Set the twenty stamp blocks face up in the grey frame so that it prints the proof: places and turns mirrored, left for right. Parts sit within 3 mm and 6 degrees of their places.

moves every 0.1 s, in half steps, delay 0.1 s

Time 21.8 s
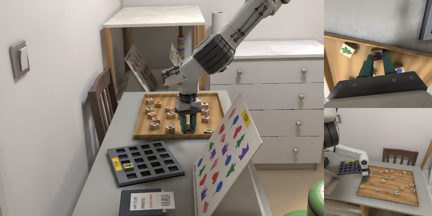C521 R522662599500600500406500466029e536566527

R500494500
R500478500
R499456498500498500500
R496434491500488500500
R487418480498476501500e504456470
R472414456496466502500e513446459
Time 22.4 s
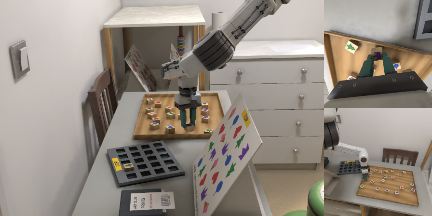C521 R521651598500600500408500460029e536559522

R454416431495456504500
R443428411495452504500
R437442401495452504500
R432458396495452504500
R431470393496452506500e538472468
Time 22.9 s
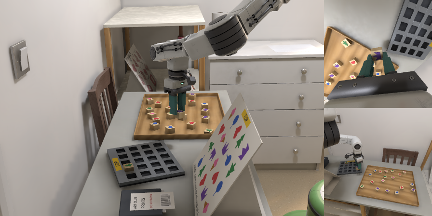C521 R507632577497600495432495427029e546547509

R428482392496452506500e533480475
R427492390496452506500e525488482
R428504392495452509500e519500489
R428514392495452509500e512512497
R432528395498452510500e503518503
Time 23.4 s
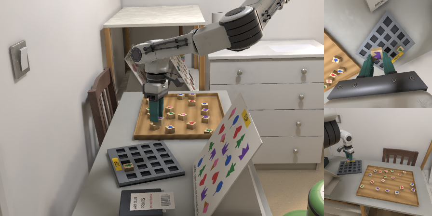C521 R488629548495599490471489405029e552545505

R432538396498452510500
R435554402496452511500
R442566412496454511500
R458572435498460510500
R473566459498468510500
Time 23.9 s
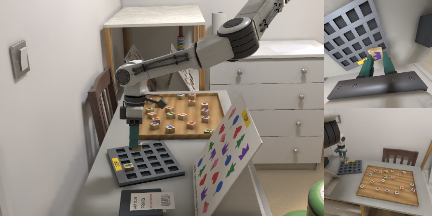C521 R471642522492599485515487402029e549555510

R486552482498480505500e486526522
R494534496499490503500
R498516501499496503500
R501506502
R501500502500500500500
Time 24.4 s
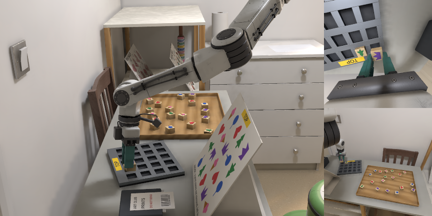C521 R468652518491598483529487405029e548560513

R501500502
hold
hold
R500514500501500497500
R501528502
R501528502
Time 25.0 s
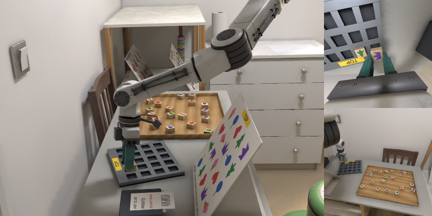C521 R468654518492598484529487405029e546562515

R500516500
R501508502
R502504505
R502502505504498498500
R502502505507498495500
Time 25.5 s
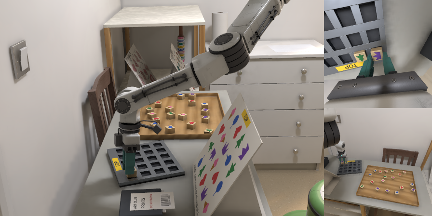C521 R469658519492598484529487405029e546563516

R502504504512500493500
R501506502518500492500
R501508502522500490500
R498510501519500489500
R498512501
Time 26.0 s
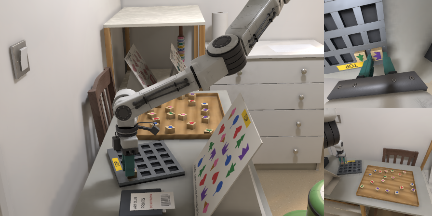C521 R469659518500600498529498404029e543566520

R498510501504500498500
hold
hold
R501500502500500500511
hold
hold
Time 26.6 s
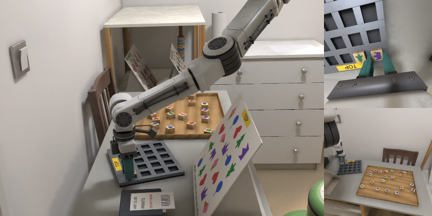C521 R468661518502600500529500404029e542567522

hold
R500500500
hold
R500496500
R500478500500502500500
R502458504
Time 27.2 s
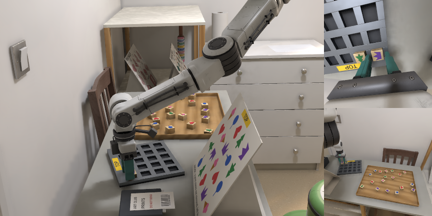C521 R468660519502600501529500404040e542566521

R509440520500502500500e520466465
R516430541e526462460
R528430569500502500500e530468463
R536438591e525474472
R540448605500502500500e515480480
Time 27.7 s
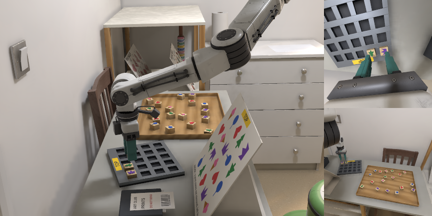C521 R473644530501600500527500404040e549558512

R541458609502504499500e504484489
R543466612
R542468615502502499500
R542472615500502500500
R544476614500502500500e473502518
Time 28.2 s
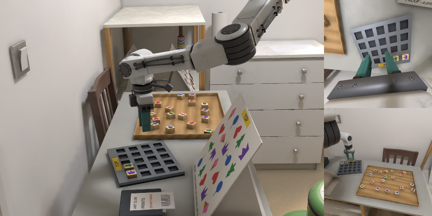C521 R484634559501600501525500403040e548556511

R544480614e465502524
R544482614502504499500e460508533
R544484614e457514541
R544484614500502500500e452516550
R543486617500502500500e447518558
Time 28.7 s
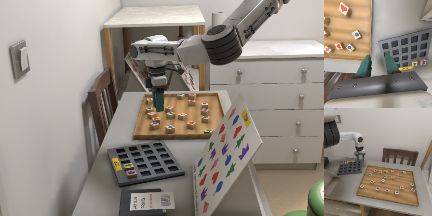C521 R496629589501600501523500403040e537558521

R543490617e447520567
R545496616500502500500e448524575
R544500614500504500500e449524584
R544504614e454526588
R544506614e459526595
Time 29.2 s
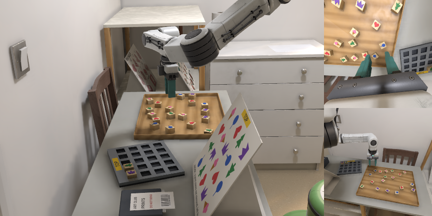C521 R507627620500600500520500402040e523564542

R544512614500502500500e465526603
R542516615e471526607
R544518614502504499500e479524610
R544522614e486522611
R543526612501502502500e493520612
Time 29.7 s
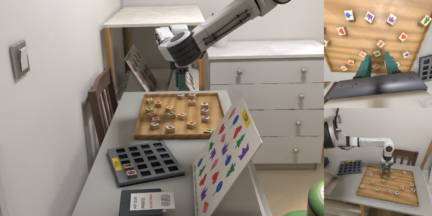C521 R519631651501600500518500402040e516571571

R542534610501502502500e502520613
R540544605e513522608
R536554598501502502500e519522599
R529560575501504502500e523522577
R518558551e523520551
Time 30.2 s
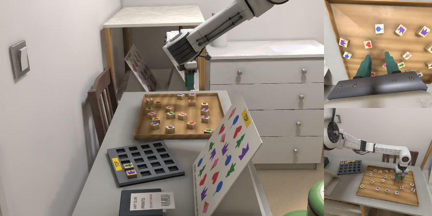C521 R530643678500600499516499401040e520576599

R508546527e518514525
R503530512503502501500
R501516502
hold
hold
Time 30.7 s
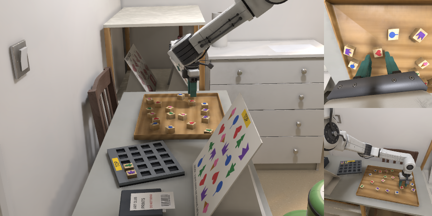C521 R532652684500600500515500401040e522579602

hold
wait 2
R498516501
R498532501499500498500
R500538500
R500532500
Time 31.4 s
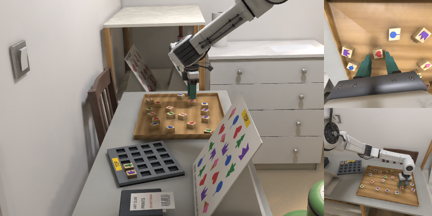C521 R532657684500600500515500401040e524581603

R500524500
R500514500
R500506500
hold
hold
